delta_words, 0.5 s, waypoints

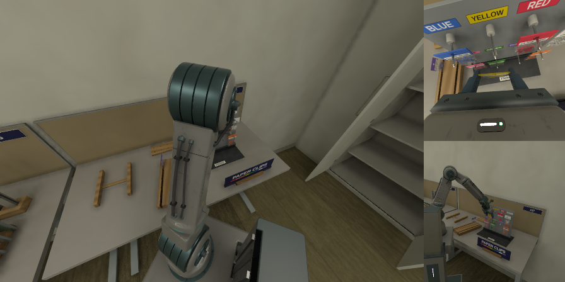R 7 517 601, -19 84 51, 95 3 31, 64. Base. Head -69 43. Camera 787, 0 68 73, 100 0 0

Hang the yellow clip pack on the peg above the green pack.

R right 6 up 6 away 10 tipaway 2 ccw 5 close 2 B500500500 E501500
